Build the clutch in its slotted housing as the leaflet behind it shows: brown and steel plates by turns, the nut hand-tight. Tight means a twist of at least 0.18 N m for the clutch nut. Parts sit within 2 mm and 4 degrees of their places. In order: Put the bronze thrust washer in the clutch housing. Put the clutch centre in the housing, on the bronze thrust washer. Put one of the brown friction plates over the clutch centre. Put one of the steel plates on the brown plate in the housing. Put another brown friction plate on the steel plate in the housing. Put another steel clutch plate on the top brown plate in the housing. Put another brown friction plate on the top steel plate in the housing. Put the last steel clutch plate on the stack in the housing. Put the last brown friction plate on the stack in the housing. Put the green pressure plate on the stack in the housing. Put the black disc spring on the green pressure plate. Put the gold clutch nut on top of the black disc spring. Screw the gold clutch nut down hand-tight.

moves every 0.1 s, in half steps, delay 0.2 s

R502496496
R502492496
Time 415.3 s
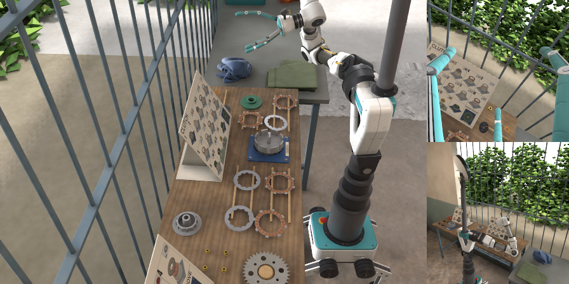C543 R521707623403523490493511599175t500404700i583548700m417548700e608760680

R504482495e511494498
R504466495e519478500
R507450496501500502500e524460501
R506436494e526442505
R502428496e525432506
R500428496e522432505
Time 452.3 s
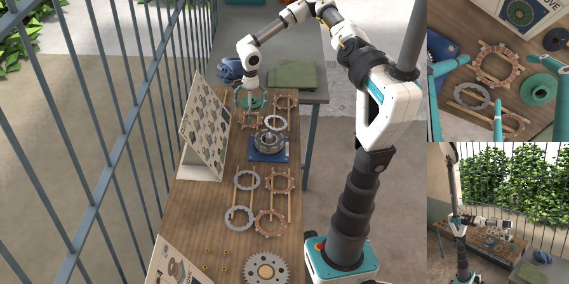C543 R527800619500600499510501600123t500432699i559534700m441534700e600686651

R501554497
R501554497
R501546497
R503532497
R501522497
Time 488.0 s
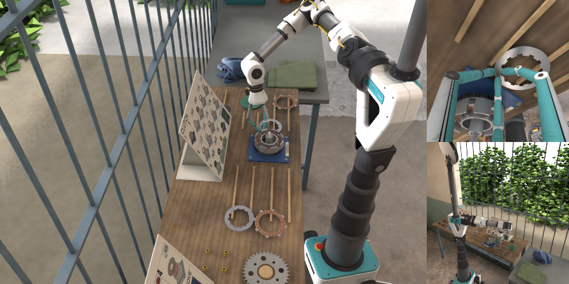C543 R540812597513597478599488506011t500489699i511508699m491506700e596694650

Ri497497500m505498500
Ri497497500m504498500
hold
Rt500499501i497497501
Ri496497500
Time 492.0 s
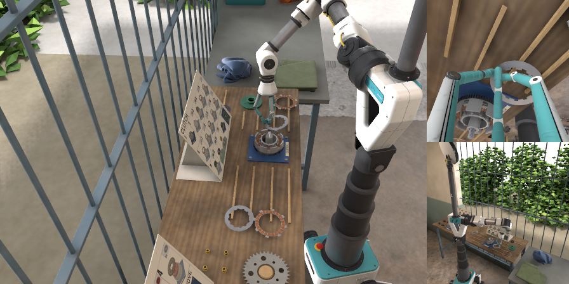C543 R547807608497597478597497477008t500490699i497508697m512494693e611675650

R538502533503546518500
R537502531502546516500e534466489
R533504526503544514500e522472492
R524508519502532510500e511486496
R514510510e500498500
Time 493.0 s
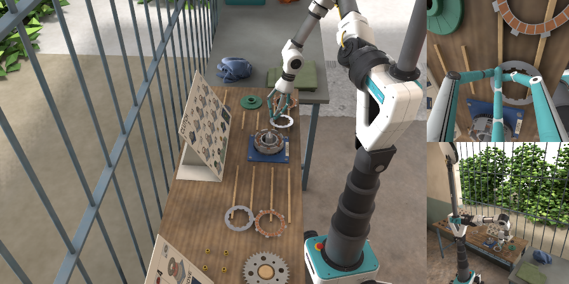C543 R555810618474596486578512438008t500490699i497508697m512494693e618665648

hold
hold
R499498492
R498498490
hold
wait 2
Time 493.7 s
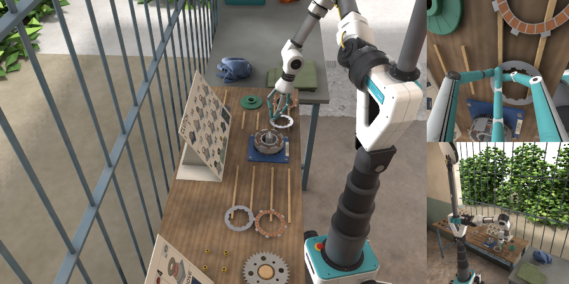C543 R555810618474596486578512438008t500490699i497508697m512494693e618665648

R500500494501500502500i496492497m498501501
Rt500504499i502495499m491504503
Rt500496500i511501501m480511505
Rt500490501i518505502m473515506
Rt500490501i518504502m475514506
Ri514501502
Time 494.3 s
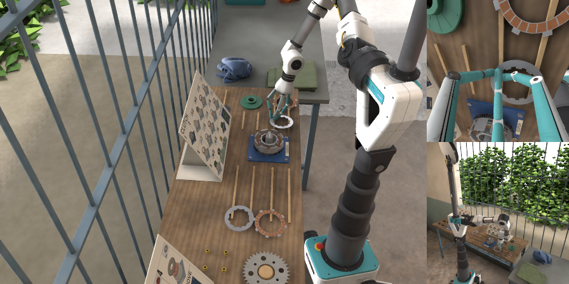C543 R555810618473595486578513438004t500488699i503510698m503498695e618665648

Rt500498500
Ri502498500
Rm499500500
hold
hold
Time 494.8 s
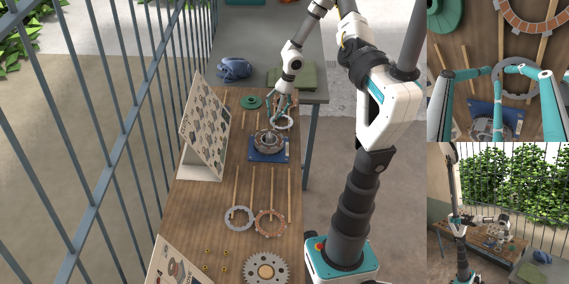C543 R555810618473595486578513438028t500480699i518510699m482510700e618665648

R502488493
R504478492t500498500i501501500m499501500
R503472490
R505474490501500497500t500497500i502501500m498502500
R505480490502502495500t500496500i503502500m496502500
R504484488504502492500t500498500i502501500m497501500
R504488488504502492500t500494500i505503500m494503500
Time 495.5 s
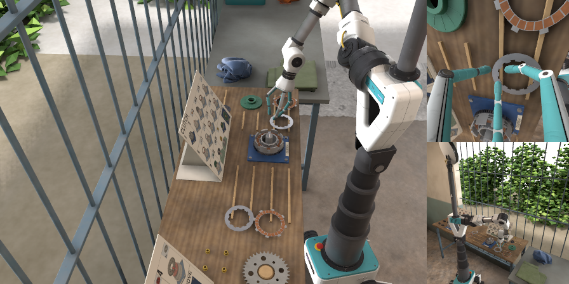C543 R556806617474596487578512438034t500476699i520512699m480512700e619662647

R504490488504502492500t500498500i502501500m498501500
R507492489504502492500t500493500i507504500m494504500
R506492487504502492500t500498500i502501500m498501500
R506492487504502492500t500493500i506504500m494504500
R506492487504500492500t500498500i502501500m498501500
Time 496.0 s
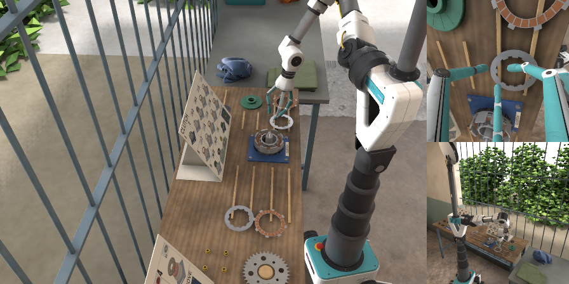C543 R557804616479597489577510437049t500469699i527515699m473515700e618660646

R508492486504500492500t500493500i506504500m494504500
R506492487505500492500t500498500i502501500m498501500
R508492488505502492500t500493500i506503500m494504500
R506492487505502492500t500498500i502501500m498501500
R508492488504502492500t500493500i507504500m494504500
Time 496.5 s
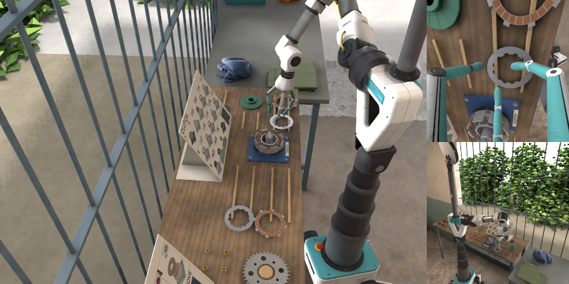C543 R558803614485599492577507437061t500463699i532518699m468519700e617660646

R508492486504502492500t500498500i502501500m498501500
R508492488504502492500t500493500i506504500m494504500
R506492487504502492500t500498500i502501500m498501500
R507492489504502492500t500493500i507504500m493504500
R508492488504500492500t500498500i502501500m498501500
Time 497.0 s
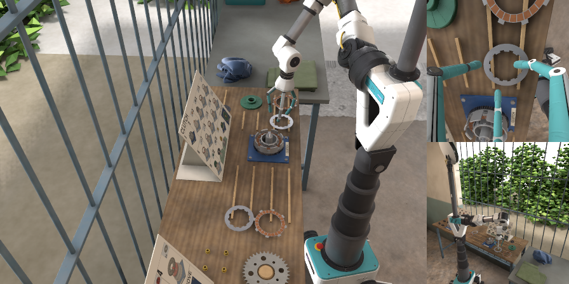C543 R560802613490599495577505436077t500455700i539523699m461523700e615661646

R508492488504500492500t500493500i506504500m493503500
R508492488505502492500t500498500i502501500m498501500
R507492489505502492500t500493500i507504500m493504500
R507492489504502492500t500498500i502501500m498501500
R507492489504502492500t500493500i506504500m494504500
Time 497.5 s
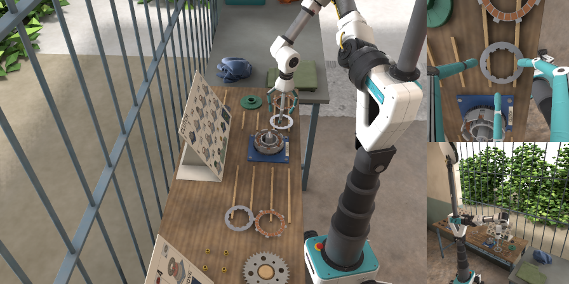C543 R562800611495600498576502436090t500448700i545526700m455526700e614661647

R507492489504502492500t500489500i509505500m491505500
Rt500488500i510506500m490506500
Ri507504500
hold
R503498497
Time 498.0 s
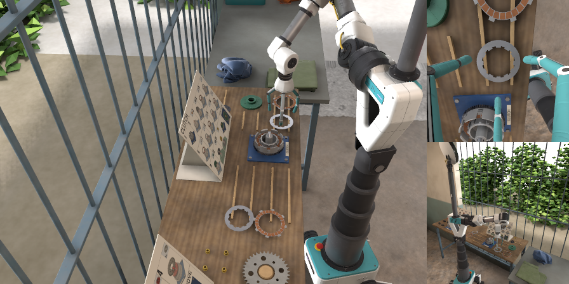C543 R563800610500600500576500435118t500434700i556533700m444533700e612663647

hold
hold
hold
hold
R502498499
R503498501
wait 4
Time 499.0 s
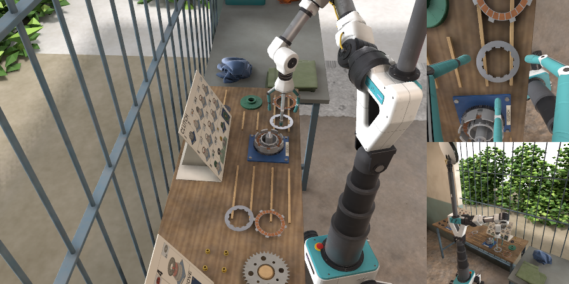C543 R563800610500600500576500435119t500434700i557533700m443533700e613662647

R502508499500498500500
R503520501500494500500
R504540505500492500500
R505554509500490500500
R505556507
R503546503
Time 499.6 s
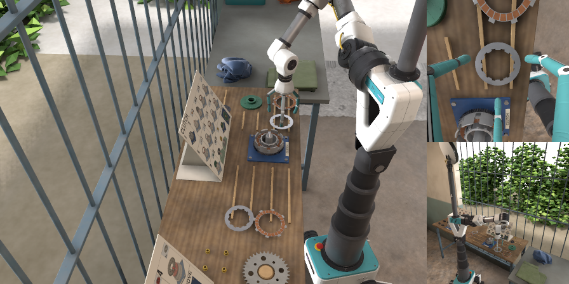C543 R563805611500600500578500438119t500434700i557533700m443533700e610666648

R502534499
R501522497
R501514497
hold
hold
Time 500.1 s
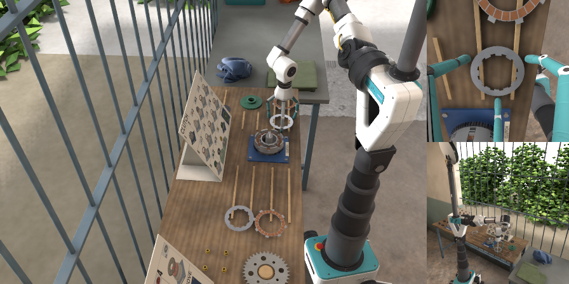C543 R563812612500600500579500439119t500434700i557533700m443533700e607671649

hold
Rt500505500i495497500m504498500
Rt500511500i491494500m509495500
Rt500512500i490494500m510494500
Rt500502500i497498500m503498500
Rt500501500i497498500m502499500
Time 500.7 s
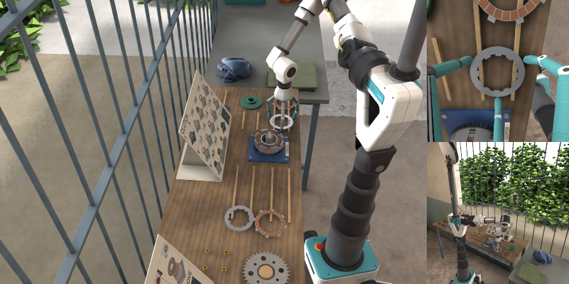C543 R563812612500600500579500439106t500442700i552530699m448530699e607671649

Rt500499500
Rt500501500
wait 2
R501490497
R500480494
R493462481500502500500
R487446466500506500500
R478426446500510500500
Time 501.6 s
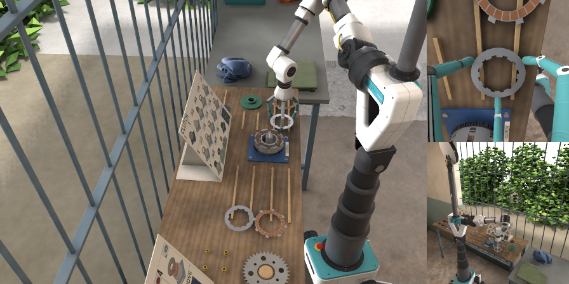C543 R563810612500600500579500439106t500442700i552530699m448530699e608670649

R470410430500514500500
R464402415500514500500i498499500
R460402408500514500500
R461416408500512500500
R461432412500512500500
